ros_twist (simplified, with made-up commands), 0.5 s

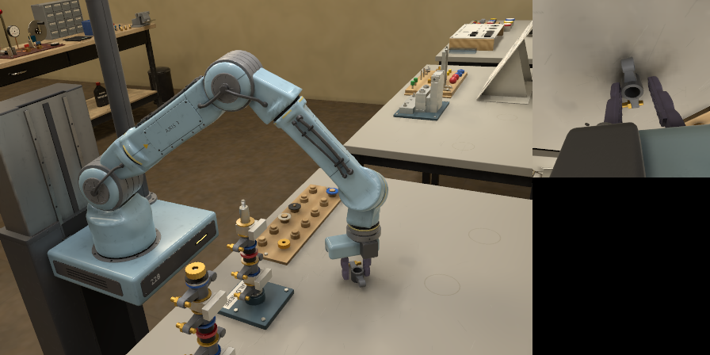R 624 124 22, 0 0 -100, -78 -62 0, 34. Base. Camera 911 -698 666, -47 77 -43, 87 49 -9

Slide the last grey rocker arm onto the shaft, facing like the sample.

twist: {linear: {x: -0.001, y: 0.001, z: 0.001}, angular: {x: 0.00, y: 0.00, z: 0.00}}
gripper: {position: 0.017}
cmd_vel: {linear: {x: 0.000, y: 0.000}, angular: {z: 0.000}}
